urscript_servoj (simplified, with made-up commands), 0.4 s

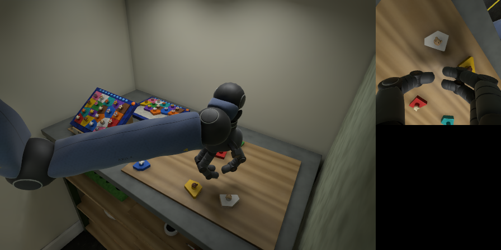R joints 20 -4 68 103 -49 -115 -138, 498 -661 63, 2 1 -100, -46 89 0, 14, tips 0 -19 159, 15 17 160, -15 17 160. Torso joints 924. Base. Camera -20 -671 563, 82 18 -54, 23 -97 2
servoj([0.3469, -0.0616, 1.1904, 1.7938, -0.8595, -2.0049, -2.4012])
rq_move(231)
set_thumb([0.000, -0.019, 0.159])
set_index([0.015, 0.017, 0.160])
set_middle([-0.015, 0.017, 0.160])
set_torso([0.924])
set_base([0.000, 0.000, 0.0000])

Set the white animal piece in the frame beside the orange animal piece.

servoj([0.3248, -0.0345, 1.2773, 1.7955, -0.8668, -1.9890, -2.4517])
set_base([0.000, 0.000, -0.0003])
